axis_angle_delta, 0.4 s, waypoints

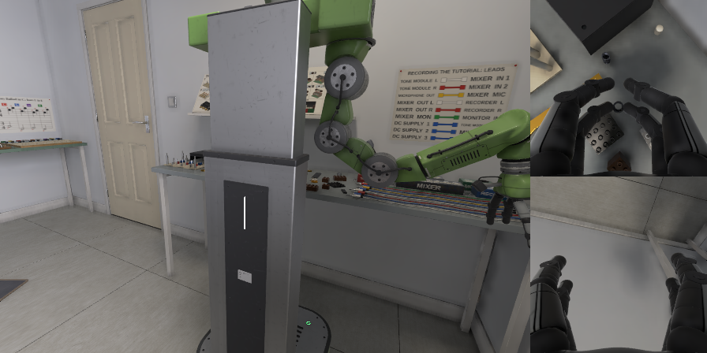R 64 -648 841, -1 -20 -98, 98 21 -5, 126, tips 18 -74 147, 18 74 147, -18 74 147, -18 -74 147. L 601 544 859, 33 38 -87, 76 -65 0, 10, tips 18 13 146, 18 -13 147, -18 -14 147, -18 14 147. Base. Camera -720 -316 1107, 88 41 -24, 43 -90 2

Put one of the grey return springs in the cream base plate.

right position: 0.0 0.0 0.0; rotation: 0.82 -0.57 0.01 0.1; index: 0.0 0.0 0.0; middle: 0.0 0.0 0.0; ring: 0.0 0.0 0.0
left position: 0.0 0.1 3.7; gripper: 1.1; thumb: 0.0 -0.1 0.0; index: 0.0 0.0 0.0; middle: 0.0 0.4 -0.2; ring: 0.0 -0.4 -0.1
base: 0.0 0.0 0.0
